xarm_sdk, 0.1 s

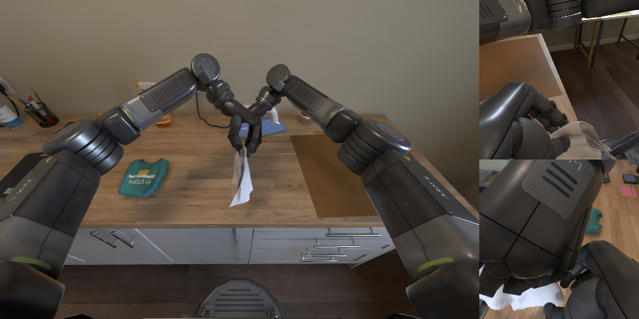R 482 -17 1087, -58 0 -81, 8 100 -5, 28, tips 15 25 124, 21 68 125, 4 68 125, -13 69 122, -28 71 109. L 405 -18 1142, -58 0 -81, -2 100 2, 0, tips 13 -36 124, 23 -51 125, 4 -51 126, -12 -48 122, -28 -49 109. Base. Head 0 48. Camera 73 0 1480, 67 0 -74, 0 -100 0
right.set_servo_cartesian([482.0, -17.0, 1087.0, -176.3, -35.4, 173.3])
right.set_gripper_position(248)
right.move_thumb(15.0, 25.2, 124.1)
right.move_index(20.9, 68.3, 125.3)
right.move_middle(4.1, 68.2, 125.5)
right.move_ring(-12.8, 68.8, 121.6)
right.move_little(-27.7, 70.7, 109.2)
left.set_servo_cartesian([404.9, -18.4, 1141.5, 178.7, -35.6, -177.9])
left.set_gripper_position(0)
left.move_thumb(12.8, -36.3, 123.9)
left.move_index(22.9, -51.1, 125.2)
left.move_middle(4.2, -51.2, 126.0)
left.move_ring(-12.4, -47.7, 121.9)
left.move_little(-27.6, -49.0, 109.4)
base.move(0.0, 0.0, 0.0)
head.move(-0.1, 47.9)

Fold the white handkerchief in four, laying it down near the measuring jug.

right.set_servo_cartesian([479.2, -16.9, 1085.2, -176.0, -37.2, 173.2])
right.set_gripper_position(250)
right.move_thumb(14.9, 25.4, 124.1)
right.move_index(21.0, 68.2, 125.3)
right.move_middle(4.1, 68.1, 125.5)
right.move_ring(-12.9, 68.9, 121.7)
right.move_little(-27.9, 71.4, 109.5)
left.set_servo_cartesian([404.9, -18.5, 1141.6, 178.7, -35.6, -177.9])
left.move_thumb(17.3, -57.1, 115.6)
left.move_index(20.4, -39.7, 120.3)
left.move_middle(4.7, -43.1, 121.9)
left.move_ring(-11.7, -44.8, 120.4)
left.move_little(-27.5, -49.8, 109.3)
head.move(-0.3, 47.8)
